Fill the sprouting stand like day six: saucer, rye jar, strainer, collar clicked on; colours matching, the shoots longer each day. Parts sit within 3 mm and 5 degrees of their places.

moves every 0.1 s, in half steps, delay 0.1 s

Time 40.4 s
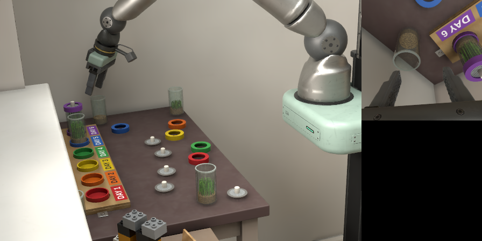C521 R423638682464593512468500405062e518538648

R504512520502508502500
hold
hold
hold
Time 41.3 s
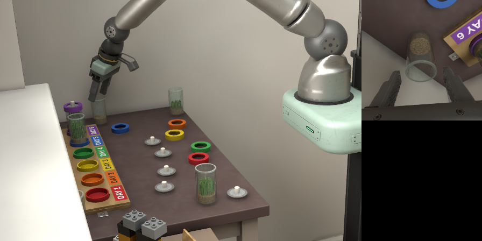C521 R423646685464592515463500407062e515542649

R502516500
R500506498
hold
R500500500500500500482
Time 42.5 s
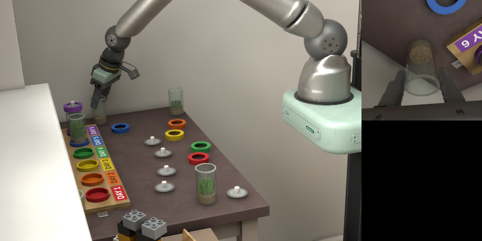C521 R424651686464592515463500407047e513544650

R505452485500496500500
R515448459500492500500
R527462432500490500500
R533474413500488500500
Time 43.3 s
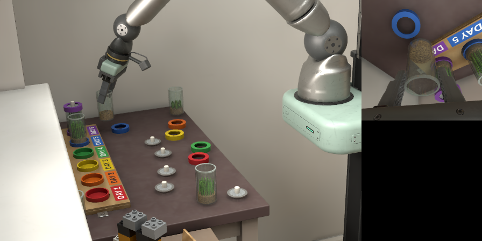C521 R433639661462592509477500403047e525530639

R530500397500486500500
R526500398500486500500
R522498396498486500500
R518500395498486500500
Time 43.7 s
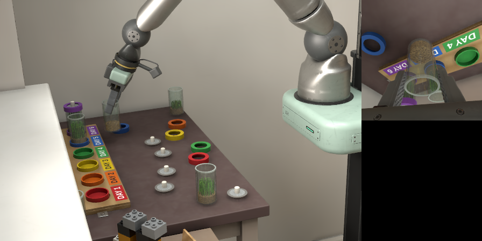C521 R440639638461592505488500401047e532527629

R516500394500484500500e517502446
R511500392500484500500e514506445
R507500393500486500500e510510452
R502500396500486500500
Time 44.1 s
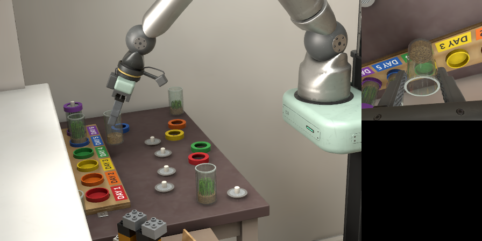C521 R444639614461592500499500400047e535527618

R499498392500486500500
R493498392500486500500
R491500394500486500500
R487500395498486500500
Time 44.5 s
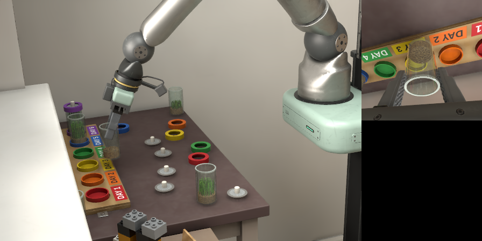C521 R443639590461592496510500401047e537531608

R485500393498484500500
R486504397500484500500
R487510403500486500500
R491516424498490500500
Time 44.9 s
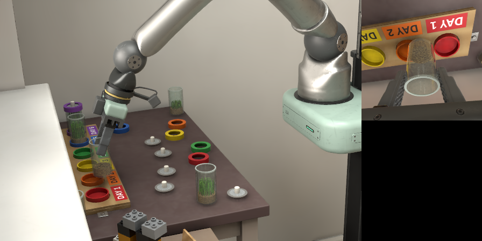C521 R440640566462592492521500402047e535538599

R494518452498492502500
R496512478
hold
hold
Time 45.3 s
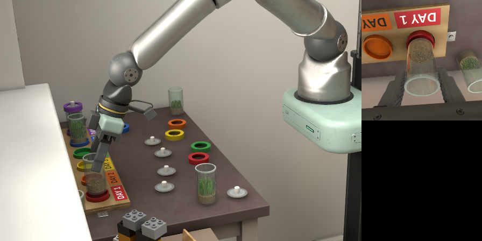C521 R439643554462592489527500404047e532545594

hold
R500502500
R500506500
R500510500
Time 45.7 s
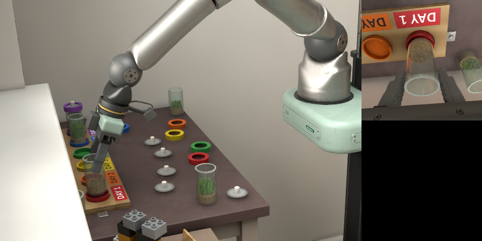C521 R439644554462592489527500404047e532545594

R500512502
R500514502
R500512500
R500508500
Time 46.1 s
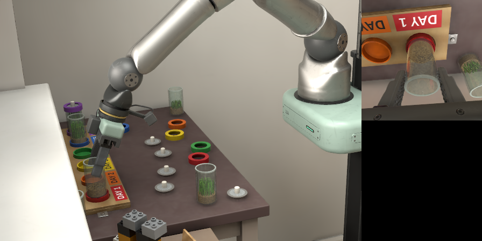C521 R439646555462592489527500404047e532546594

R500506500502500500511
hold
hold
hold
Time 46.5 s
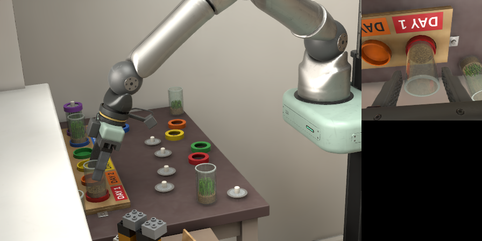C521 R439648555462592490527500404058e531547593

hold
hold
R500470500
R500442498498500500504
R495438485497500507500
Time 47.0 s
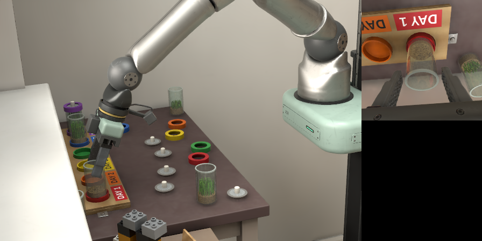C521 R438643554462592489527500404058e532546594

R490454465496500513500
R483474438495500519500
R477490419494500523500
R475508405492500526500
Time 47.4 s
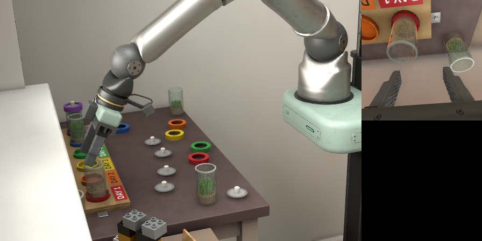C521 R436635544452587486527500404062e536544591

R475514403493500528500
R480520422494500523500
R487524448495500517500
R492514477
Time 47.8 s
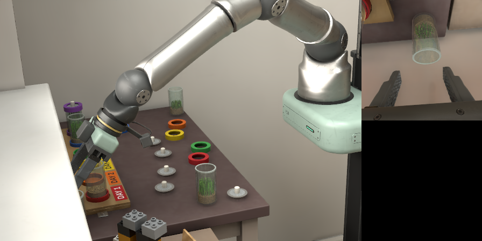C521 R431638526438576483527500404062e539556579

hold
hold
hold
R500534500
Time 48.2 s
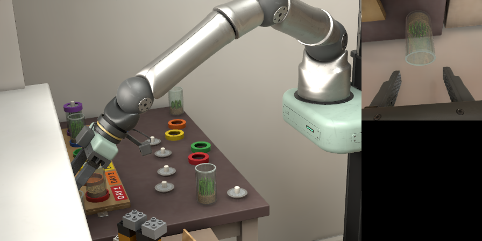C521 R430639524436575482527500404062e540560576

R498564500
R498562500
R500538500
R502518500
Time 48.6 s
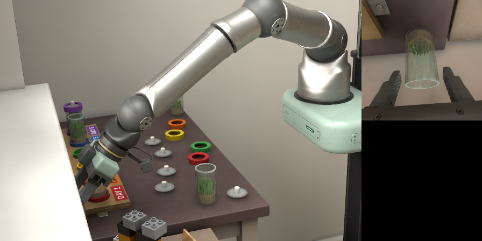C521 R430650524436575482527500404062e538565575

R500506500
hold
R500500500500500500482
hold
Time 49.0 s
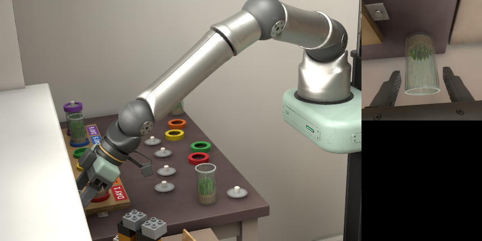C521 R430652524436575482527500404062e538567574

R500500500
hold
hold
R500500500500500500497
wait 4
R500472500
R502442502
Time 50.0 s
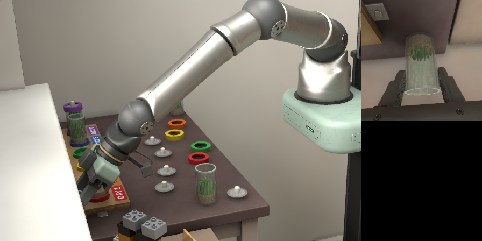C521 R430652524436575482527500404047e538567574

R508416509
R514410520
R524414534
R537428548
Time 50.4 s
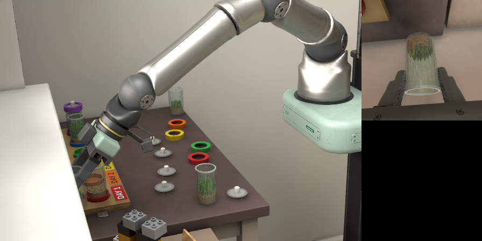C521 R432636526436575482527500404047e542555578

R546450565
R548466577
R536476585
R518478592
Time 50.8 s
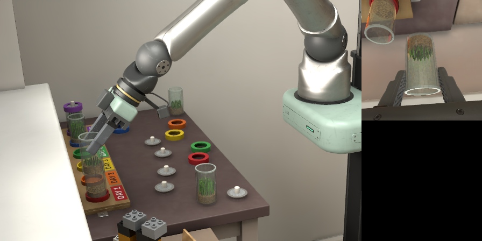C521 R441624540436574482528500404047e551537586

R494478592
R473480590
R461494578
R461514566
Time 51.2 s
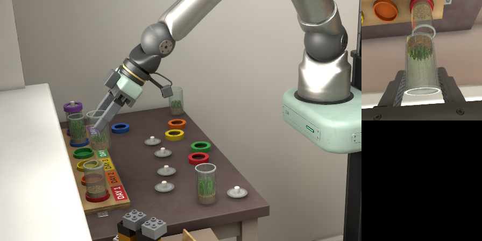C521 R441619560436575482527500404047e550527600

R467542553
R475568541
R484584525
R490586514
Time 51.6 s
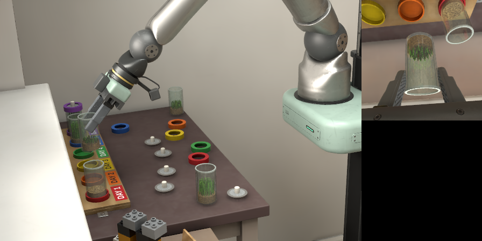C521 R434628573436575482527500404047e539529607

R495572507
R499550504
R502524502
R502506500
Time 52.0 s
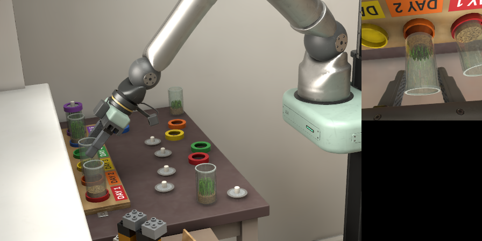C521 R432643575436575482527500404047e532537605

hold
hold
R500502498
R498504498
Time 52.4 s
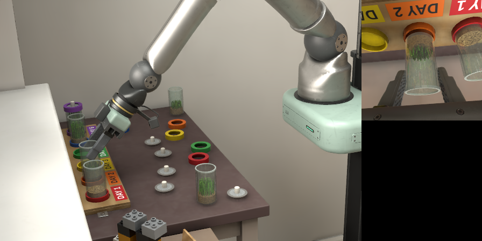C521 R432644575436575482527500404047e531537605

R498510500
R500512500
R502512500
R500512500
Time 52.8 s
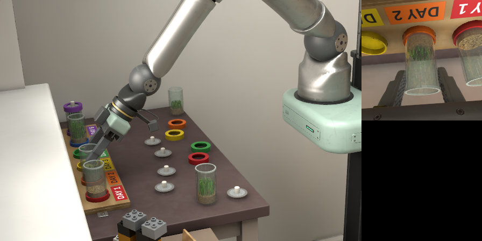C521 R432647575436575482527500404047e530538604

R500510500
R500506500500500500511
hold
hold
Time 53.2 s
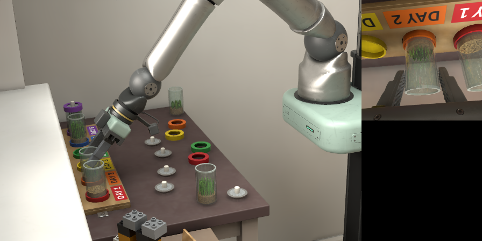C521 R432649575436575482527500404058e530540604

hold
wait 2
R500472500
R502446500
R510440498500500498500
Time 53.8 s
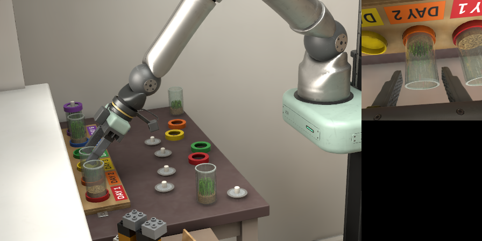C521 R432644575436575482527500404058e531538604

R521450492503500491504
R548464483503500485500
R574478473505500483500
R590490468507500481500
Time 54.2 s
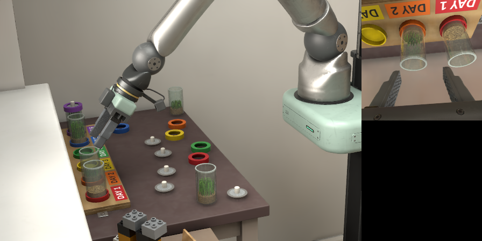C521 R440635572442580483527500404062e538531606

R596500467506500479500
R598506466506500477500
R597508464506500477500
R597508464508500476500
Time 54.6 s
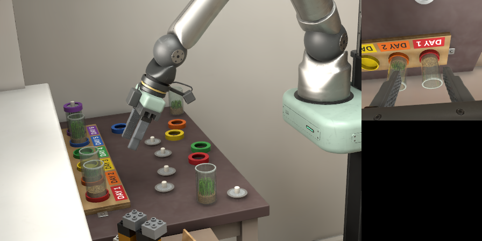C521 R462635564456589487528500404062e549525602

R598508466508500478500
R598510466506500479500
R598508466506500479500
R596510467506500477500
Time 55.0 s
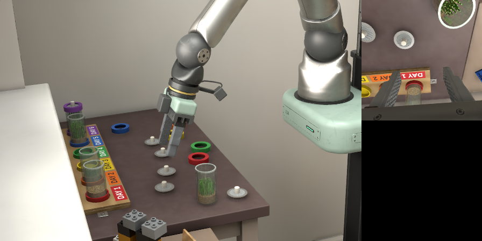C521 R483637557471595492528500404062e558523599

R590514468506500479500e524502486
R567518476505500483500
R544518484502500487500
R519512495501500494500
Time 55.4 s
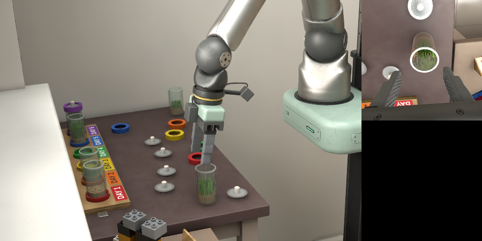C521 R501640550485599496527500404062e563523597

R508504499
hold
hold
R498526500
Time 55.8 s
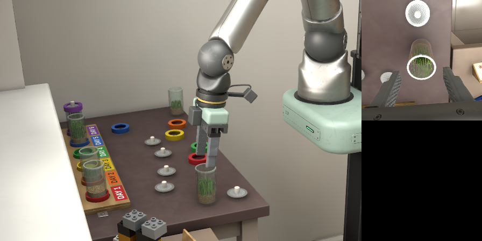C521 R503641550487599496527500404062e563523596

R498550498
R498548498
R500532500
R500516502
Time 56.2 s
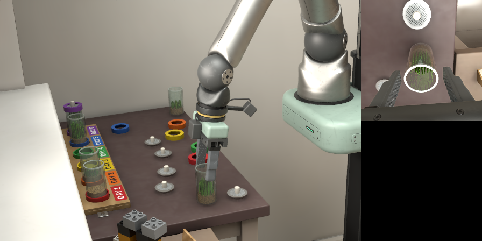C521 R502649550487599496527500404062e560527593

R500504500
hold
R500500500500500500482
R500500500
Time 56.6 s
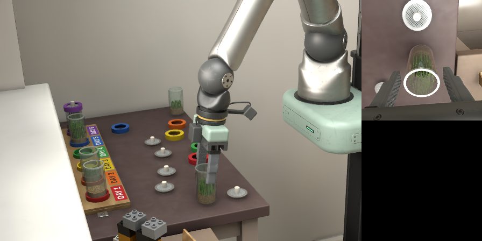C521 R502651550487599496527500404061e559528592

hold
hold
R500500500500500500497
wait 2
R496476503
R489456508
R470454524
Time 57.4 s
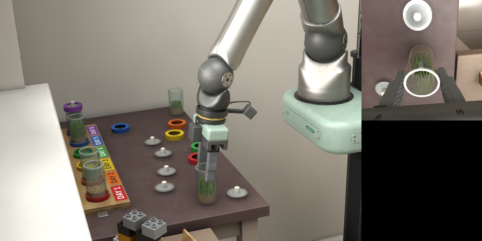C521 R502649550487599496527500404047e560527593

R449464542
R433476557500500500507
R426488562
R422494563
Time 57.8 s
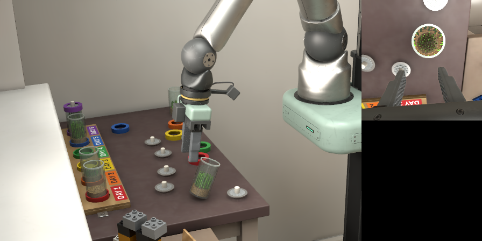C521 R492641559487599496527500404044e556524600

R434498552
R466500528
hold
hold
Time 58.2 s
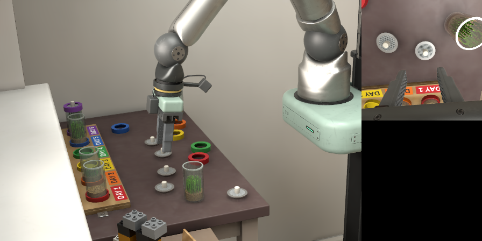C521 R479640569487599496527500404045e549525604

R521498480500500500517
R546494459
R561494444
R563496442
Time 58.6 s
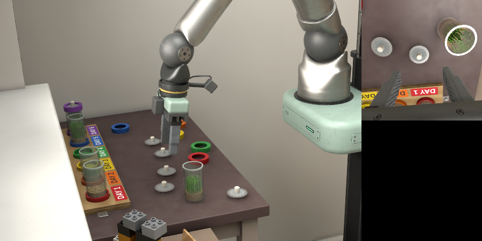C521 R484639565487599496528500404062e552524603

R550506452
R535514467
R516512485
hold
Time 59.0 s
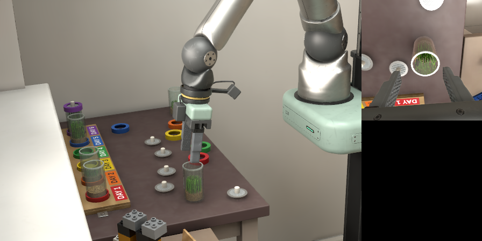C521 R495640555487599496527500404062e558524598

R500500500
hold
R500504500
R500526498
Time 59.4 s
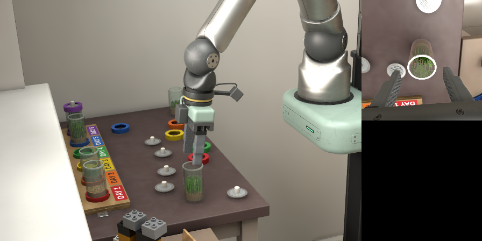C521 R495641554487599496527500404062e558524598

R500548498
R500546500
R500530500
R500516500
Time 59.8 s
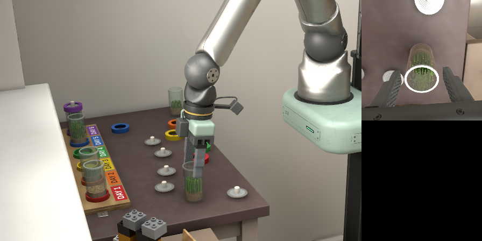C521 R495649554487599496527500404062e555527595

hold
hold
R500500500500500500483
hold
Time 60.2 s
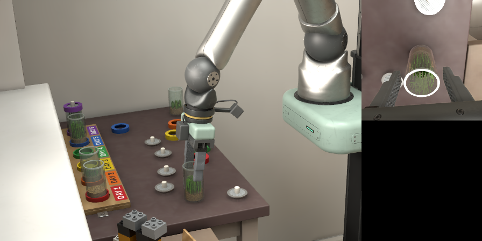C521 R495651554487599496527500404056e555528594

hold
hold
R500500500500500500497
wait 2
R496476503
R490454510
R468452528
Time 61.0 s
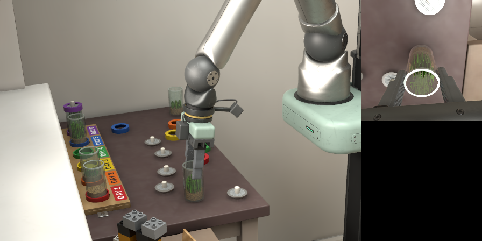C521 R495649554487599496527500404046e555528595

R445464544
R429476557
R424486564
R421494567
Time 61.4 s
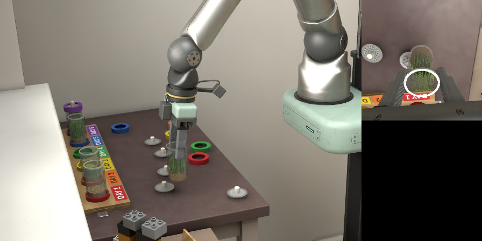C521 R484641563487599496527500404046e552525602

R421498569
R419498569
R419498567
R421498567
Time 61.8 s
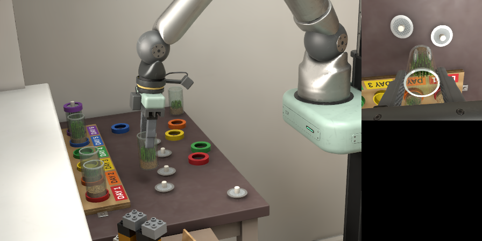C521 R466640578487599496527500404046e541527608

R421498567
R421498567
R421498567
R421498567
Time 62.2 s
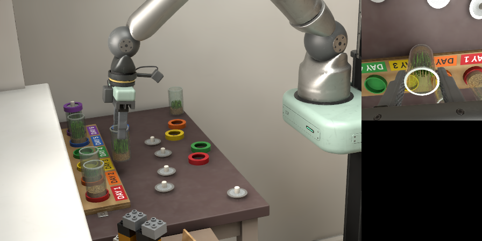C521 R448639593487599496527500404046e530533615

R421500569
R421504567e452546525
R426508562
R445514546
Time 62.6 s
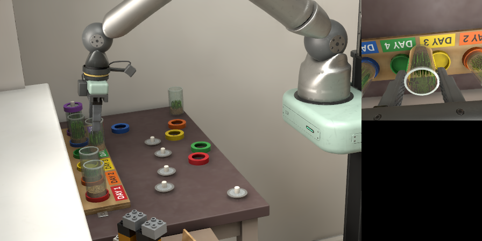C521 R430640609487599496527500404046e519542622

R465518533
R482512513
R494504503
hold
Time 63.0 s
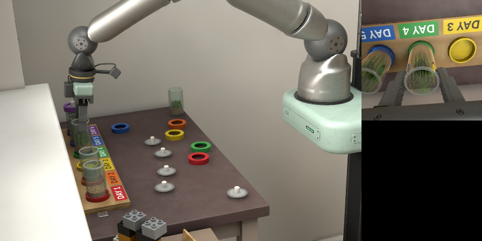C521 R422643616487599496528500404046e512549625

hold
R500500500
R500500500
R500506500
R500512500
